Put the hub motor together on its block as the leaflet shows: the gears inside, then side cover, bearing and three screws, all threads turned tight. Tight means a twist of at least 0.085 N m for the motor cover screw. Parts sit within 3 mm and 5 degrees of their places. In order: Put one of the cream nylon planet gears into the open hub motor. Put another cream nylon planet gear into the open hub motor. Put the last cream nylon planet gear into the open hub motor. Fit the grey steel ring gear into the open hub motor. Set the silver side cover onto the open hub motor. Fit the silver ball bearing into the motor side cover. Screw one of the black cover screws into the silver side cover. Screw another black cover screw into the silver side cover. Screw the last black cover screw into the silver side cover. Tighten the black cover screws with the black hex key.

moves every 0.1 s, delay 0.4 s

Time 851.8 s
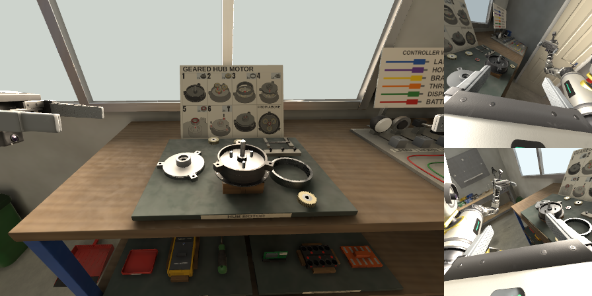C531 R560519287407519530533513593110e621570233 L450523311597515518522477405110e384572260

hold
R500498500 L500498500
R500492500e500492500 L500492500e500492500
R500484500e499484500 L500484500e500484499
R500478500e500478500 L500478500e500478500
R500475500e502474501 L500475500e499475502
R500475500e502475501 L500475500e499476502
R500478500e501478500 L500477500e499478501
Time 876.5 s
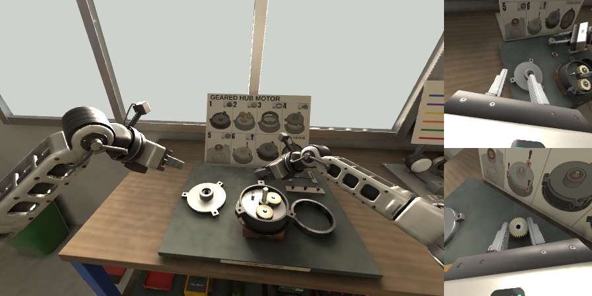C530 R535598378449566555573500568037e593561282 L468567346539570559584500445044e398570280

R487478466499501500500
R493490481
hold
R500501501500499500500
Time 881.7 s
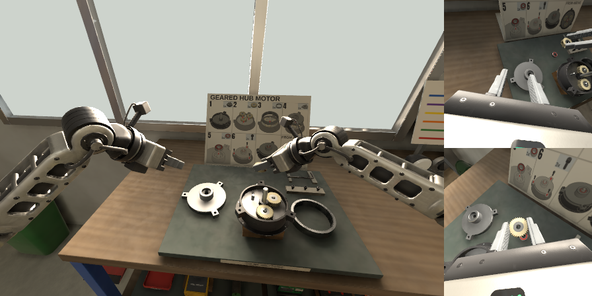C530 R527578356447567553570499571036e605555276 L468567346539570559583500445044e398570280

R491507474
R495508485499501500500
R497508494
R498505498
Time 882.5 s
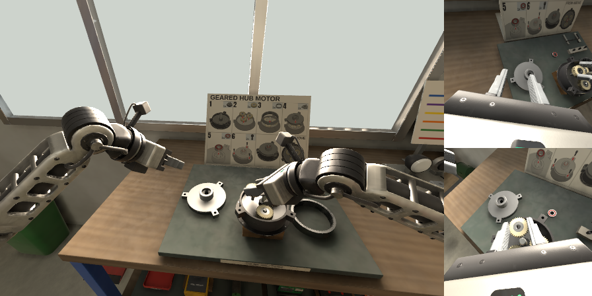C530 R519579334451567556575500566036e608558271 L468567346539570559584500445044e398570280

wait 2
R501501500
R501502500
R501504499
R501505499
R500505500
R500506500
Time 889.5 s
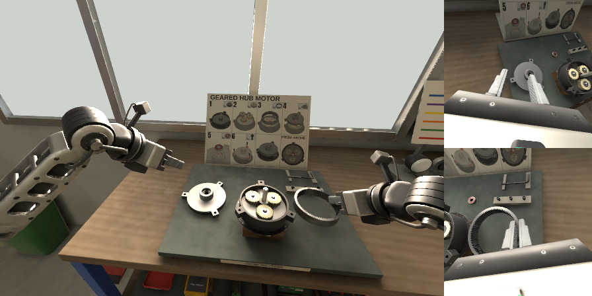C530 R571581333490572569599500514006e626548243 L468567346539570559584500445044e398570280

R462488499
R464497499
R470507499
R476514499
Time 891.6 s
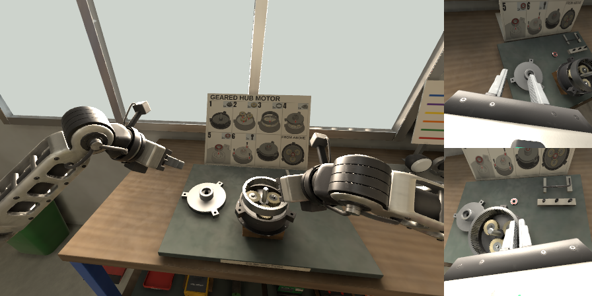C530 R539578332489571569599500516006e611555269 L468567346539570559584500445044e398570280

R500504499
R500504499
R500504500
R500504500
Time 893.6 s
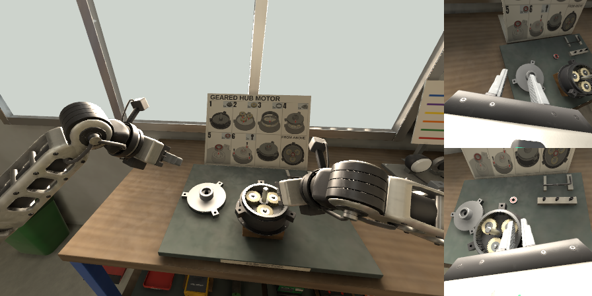C530 R539577332490571569599500515014e610556270 L465564349537570560585500447044e398568282

R457498516501507500540 L494495506500499500500
R453505516501507500540e450494531 L497498503
R454511516501507500534e452488526 L499499501
R455516516501507500500e453487521
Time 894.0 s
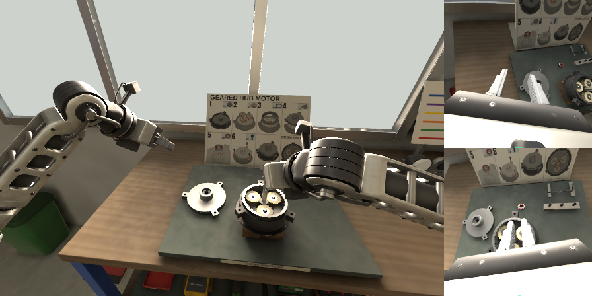C530 R527571336494570571600500509014e598554282 L459558356534571562588500452044e398564285

R457521516501507501500e454488516
R460525515502506501500e455492511
R464528513501506500500e459498506
R472525510501505500500e465498503
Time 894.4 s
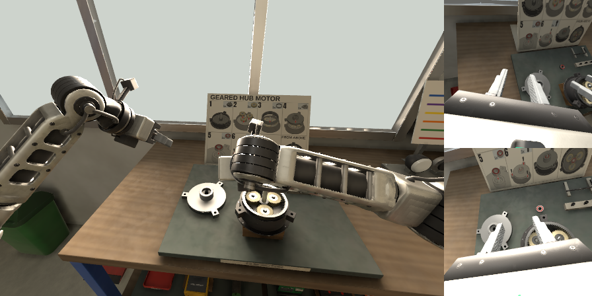C530 R507575344503570572600499497060e576550294 L458557357534571562588500452044e399564285

R480521507501503501500e475500501
R488514504e487505499
R494508502e493506499
R498504501500500500500e497501500
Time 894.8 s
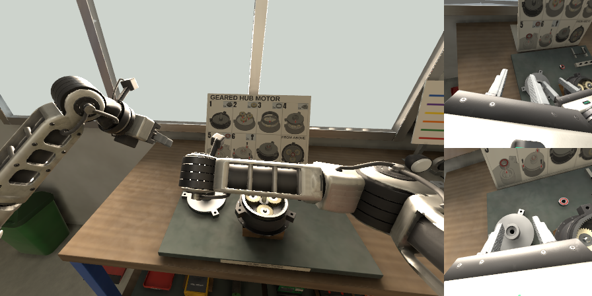C530 R491587349510568572599499488060e557547297 L458557357534571562588500452044e398564285

hold
hold
hold
hold
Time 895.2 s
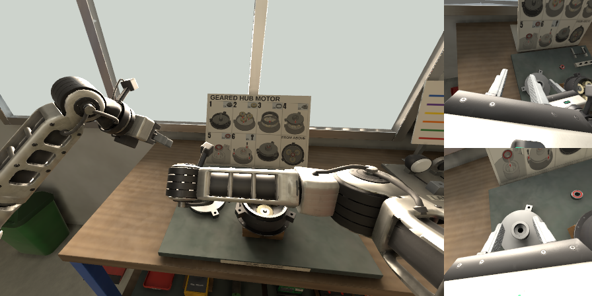C530 R488591351510568573599500486060e553549297 L458557357534571562588500452044e398564285

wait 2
R500504500
R500508499499501500500
R500513499e497500500
R500516500e499497500
R500513500e499498500
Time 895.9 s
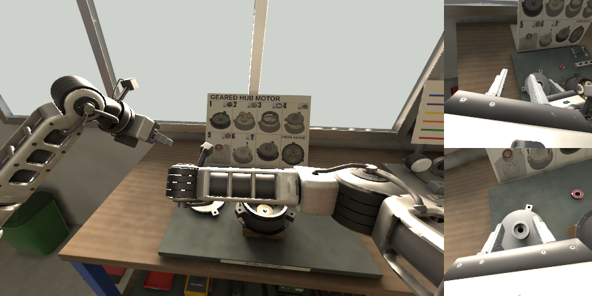C530 R488591351510568573599500486060e553549297 L458557357534571562588500452044e398564285

R500508500e499500500
R500504500e500501500
Re501503499
hold
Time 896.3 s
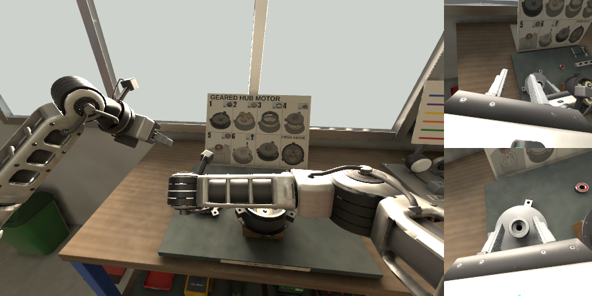C530 R488597350511569572599500486060e552549297 L458557357534571562588500452044e398564285

R501500500500500500470
hold
hold
hold
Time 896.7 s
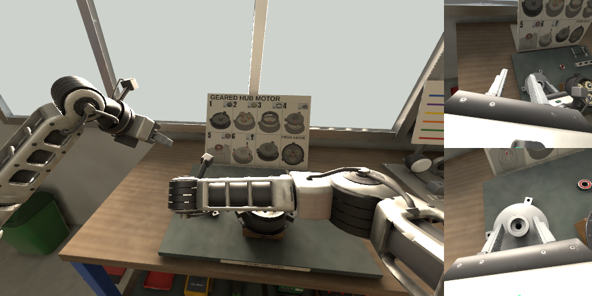C530 R488598350510569572599500486060e552550296 L458557357534571562588500452044e398563285

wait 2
R500494500
R500486500500499500500
R501474500500497500500
R504464498500495500500
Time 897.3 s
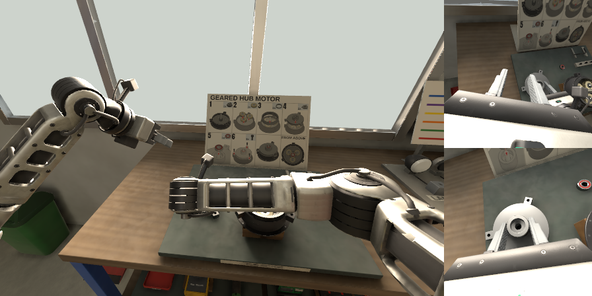C530 R488599350510569572599500486043e552550297 L458557357534571562588500452044e398564285

R510456495500493500500
R516453491500491500500
R523457488500490500500
R529464485500489500500
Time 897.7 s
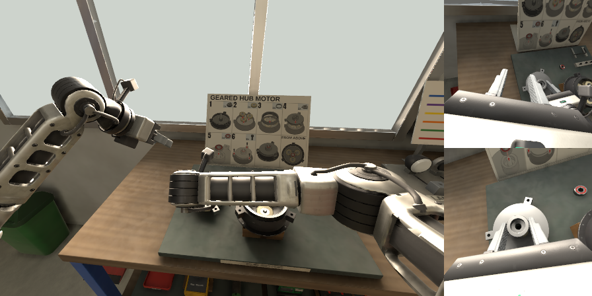C530 R488591350508569572599500489043e555545297 L458557357534571562588500452044e398564285

R535472481500488500500e553484486
R540479478500487500500e558488480
R543488477500486500500e562495472
R543496477500486500500
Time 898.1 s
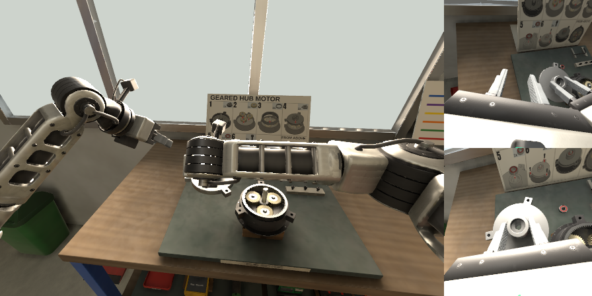C530 R497572346498569572600500503043e572535296 L458557357534571562588500452044e398564285

R537503480500487500500
R529506484500490500500
R518507490500494500500
R509506494500497500500
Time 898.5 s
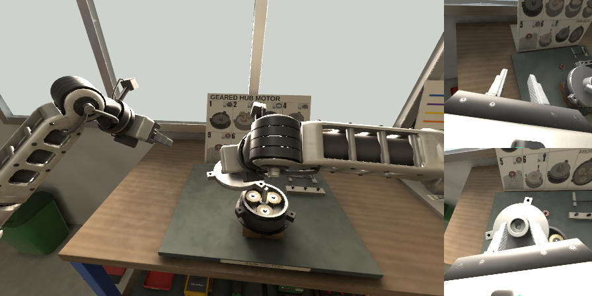C530 R514563336482569571597500524043e598532285 L458557357534571562588500452044e398564285

R504504498
hold
hold
hold
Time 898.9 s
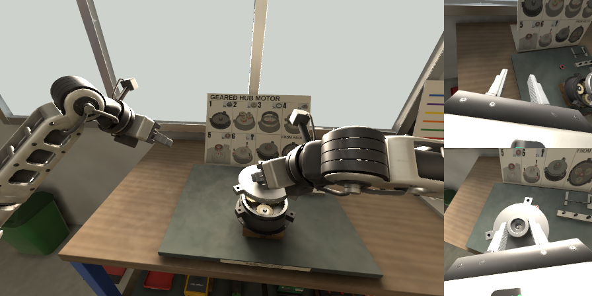C530 R525566330473568568593500536043e610535274 L458557357534571562588500452044e398564285

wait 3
R500500500500499500500
R500502500
R501503499
R500504499
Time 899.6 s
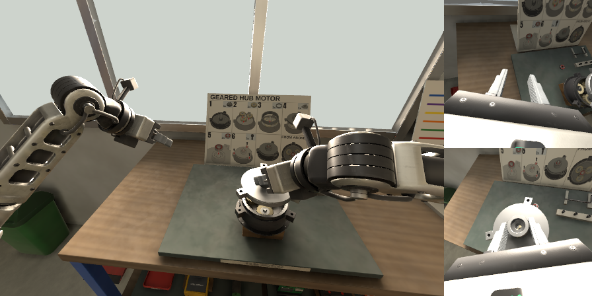C530 R526567330473568568593500537043e610535274 L458557357534571562588500452044e398564285

R500505500
R500505500
R500504500
R500504500
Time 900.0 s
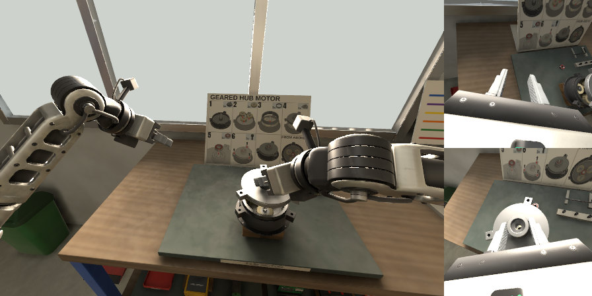C530 R526568330473569567593500537043e610536274 L458557357534571562588500452044e398564285

R500505500
R500505500
R500504499
R500504499
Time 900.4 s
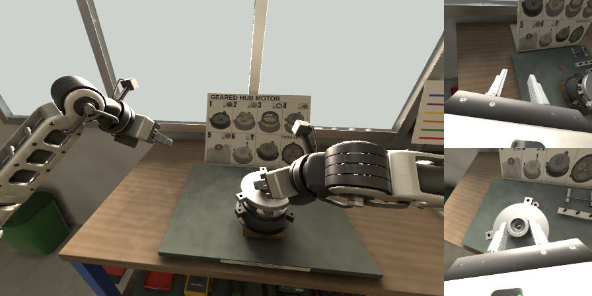C530 R526571330473569567593500537043e610537274 L458557357534571562588500452044e398564285

R500504500
R500505500
R500505500
R500504500
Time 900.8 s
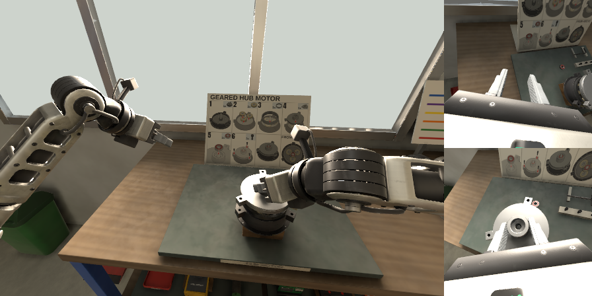C530 R526573330473569567593500538043e610539274 L458557357534571562588500452044e398564285

R500504500
R500504500
R500505499
R500505499
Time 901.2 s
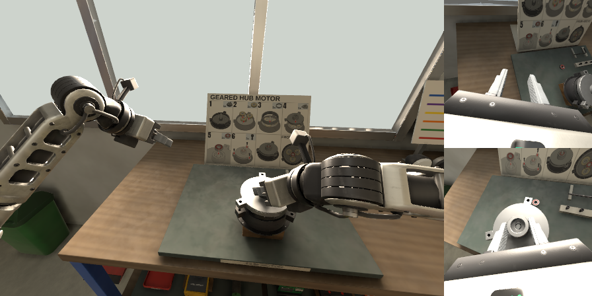C530 R526575330473569567593500538043e610540273 L458557357534571562588500452044e398564285

R500505500
R500504500e500498500
R500503500500500500512
R500501500
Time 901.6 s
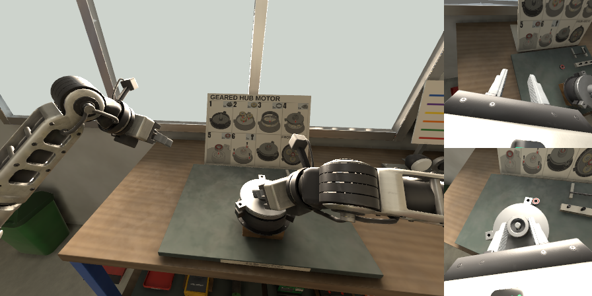C530 R526577330473568568593500538043e610541273 L458557357534571562588500452044e398564285

hold
hold
hold
hold
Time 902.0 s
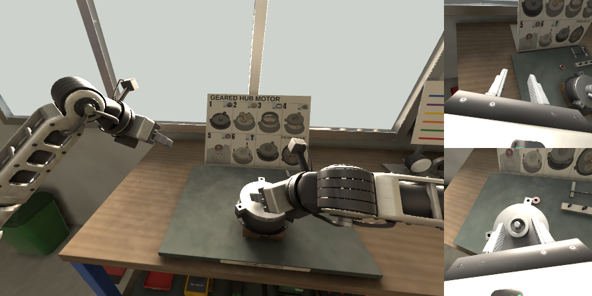C530 R526579330473568568593500537055e610541273 L458557357534571562588500452044e398564285

R500496500
R500489500500499500500
R500478500500497500500
R500468501500494500500
R500459503500490500500
R501455506500487500500
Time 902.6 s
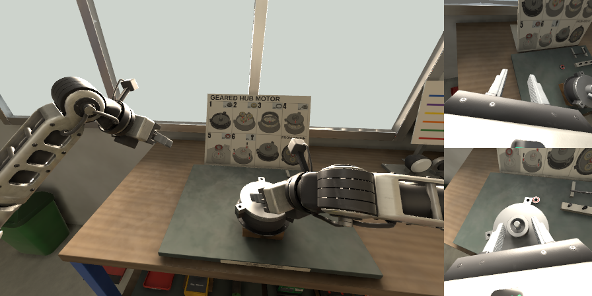C530 R526578330473568567593500538055e611540273 L458557357534571562588500452044e398564285

R502459510500486500500
R502466514500487500500
R502478517500488500500e499490500
R502489519500488500486e497497503
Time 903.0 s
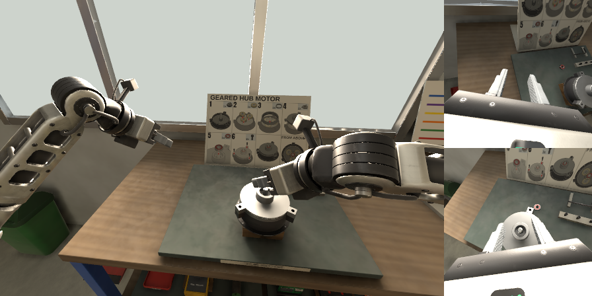C530 R526562331465568564588500548055e613532271 L458557357534571562588500452044e398564285

R503501522500486500500e496505505
R504511524500484500500
R504521525500484500500
R504528525500483500500
